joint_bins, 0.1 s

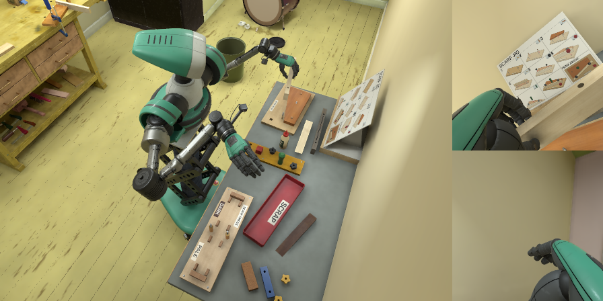R joints 95 70 -64 136 -158 104 -76, 479 -297 481, 81 -14 -57, 32 -71 63, 96, tips 15 -12 123, 21 106 124, 4 106 125, -13 107 122, -28 104 102. L joints -12 37 49 132 52 -80 3, 387 467 241, 32 5 -95, -93 -14 -33, 19, tips 15 -29 124, 21 -63 125, 4 -64 125, -13 -65 122, -28 -63 109. Torso joints 324. Base. Camera 627 -888 1375, -25 54 -81, 91 42 0

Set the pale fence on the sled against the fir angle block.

128 128 128 128 128 128 128 255 128 128 128 128 128 128 128 128 128 128 128 128 128 128 128 122 119 123 128 121 139 123 12 128 128 128 128 128 128 128 128 128 128 128 128 128 128 128 128 128 128 128
